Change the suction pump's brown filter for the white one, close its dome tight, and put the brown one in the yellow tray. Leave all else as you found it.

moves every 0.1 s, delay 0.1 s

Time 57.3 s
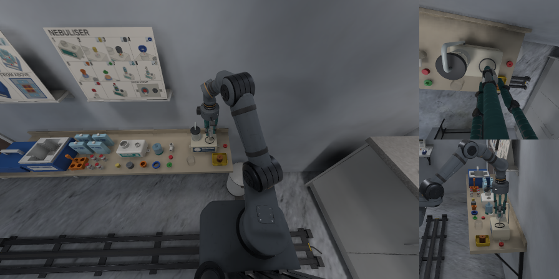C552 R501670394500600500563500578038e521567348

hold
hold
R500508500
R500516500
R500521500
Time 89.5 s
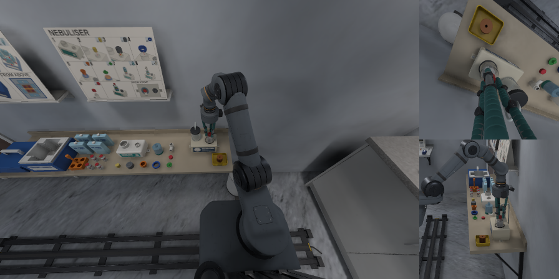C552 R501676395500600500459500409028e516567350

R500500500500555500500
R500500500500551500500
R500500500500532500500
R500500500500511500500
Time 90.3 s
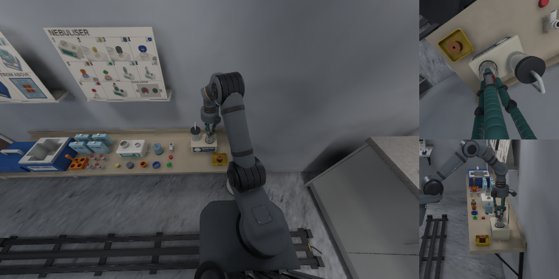C552 R501676395500600500403500477028e514567349

R500499500500486500500
R500500500500469500500
R500500500500453500500
R500500500500446500500
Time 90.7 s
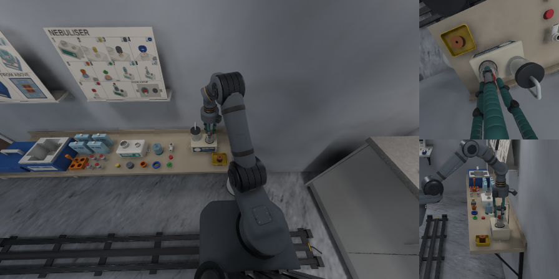C552 R501676395500600500411500454037e515567350

R500500500500445500500e508502501
R500500500500445500500
R501500500500444500500
R500500500500445500500
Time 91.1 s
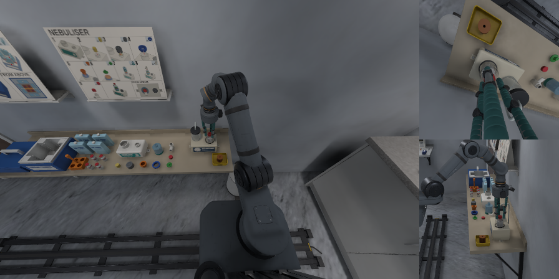C552 R501675394501600500474500404037e517568350

R499500500499445500500
R500500500499444500500
R500500500500445501500
R501500500500445501500
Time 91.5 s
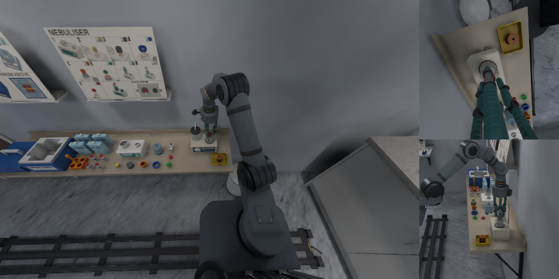C552 R501675394501600500554499416037e518568350

R500500500500445500500
R499500500500445500500
R500500500500445500500
R501500500500445500500
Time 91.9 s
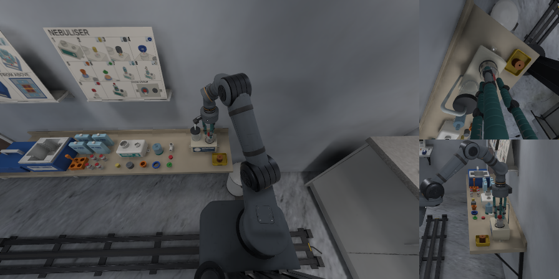C552 R501675395500600500599500484037e520569350

R501500500500444500500
R500500500499445499500
R500500500500445499500
R499500500500444500500
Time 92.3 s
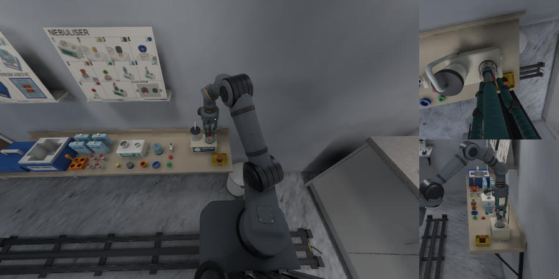C552 R501675395500600500579500562037e521569350

R500500500499444500500
R500500500499445500500
R500501501500445500500
R500500500500445500500
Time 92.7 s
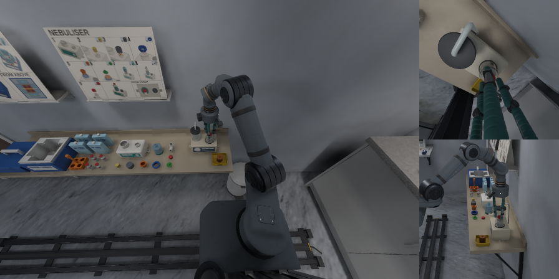C552 R501675395500600500507500600037e521570350

R500500500500445500500
R500500500500445500500
R500500500500445500500
R500500500500445500500
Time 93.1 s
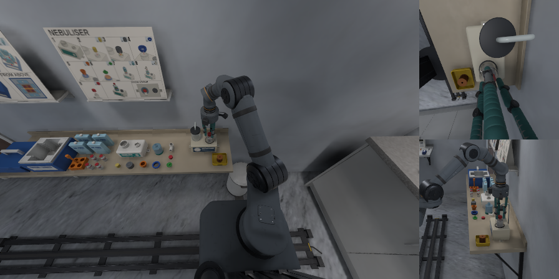C552 R501675395500600500431500572037e522571350

R500500500500449500485
R500500500500474500500
R500500500500504500500
R500500500500531500500
